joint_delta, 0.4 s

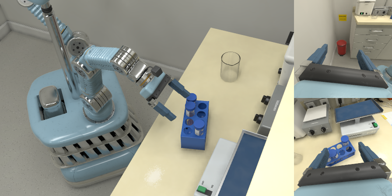R joints 60 -5 2 49 4 66 163, 292 -695 1069, 56 -59 -58, -73 -69 0, 94. L joints -10 -39 -18 114 33 58 102, 337 280 973, 72 -64 -27, -69 -70 -18, 94. Torso joints 252. Camera 26 -1467 2042, 14 65 -75, 95 -31 -9

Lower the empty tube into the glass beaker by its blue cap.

R499513497492502492496500
